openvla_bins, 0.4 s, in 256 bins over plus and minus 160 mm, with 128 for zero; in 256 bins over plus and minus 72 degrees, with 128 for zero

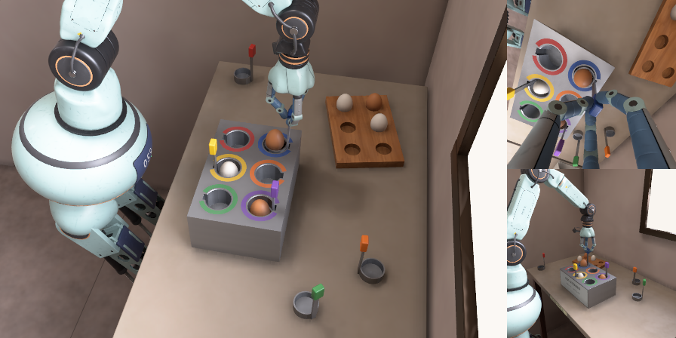R 75 -120 1261, -3 65 76, 98 18 -11, 11, tips 0 -5 145, 15 7 146, -17 8 145. Base. Camera 1088, -1 -66 -75

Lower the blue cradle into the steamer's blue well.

128 133 134 128 128 128 0 128 128 128 128 128 128 128 128 128 128 128 128
